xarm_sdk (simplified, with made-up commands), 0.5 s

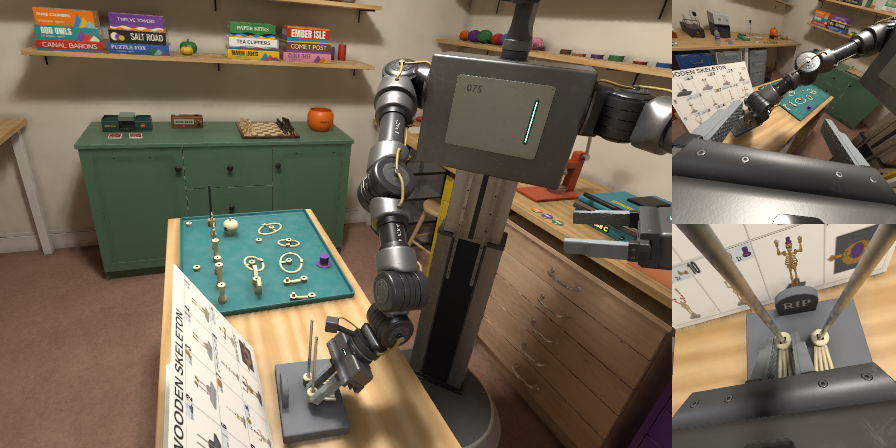R 660 -168 54, 46 -49 -74, -73 -68 0, 21. L 525 183 468, -13 -95 -28, -99 13 0, 110. Base. Camera 1179 77 726, -81 -36 -45, -44 89 8
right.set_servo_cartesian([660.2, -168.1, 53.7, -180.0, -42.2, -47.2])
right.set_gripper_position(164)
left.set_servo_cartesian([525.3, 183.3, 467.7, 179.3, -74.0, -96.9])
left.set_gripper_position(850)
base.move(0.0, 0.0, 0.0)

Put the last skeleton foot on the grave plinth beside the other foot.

right.set_servo_cartesian([661.0, -168.0, 48.0, -179.8, -42.0, -47.2])
right.set_gripper_position(96)
left.set_servo_cartesian([526.2, 183.0, 467.2, 179.1, -74.0, -96.7])
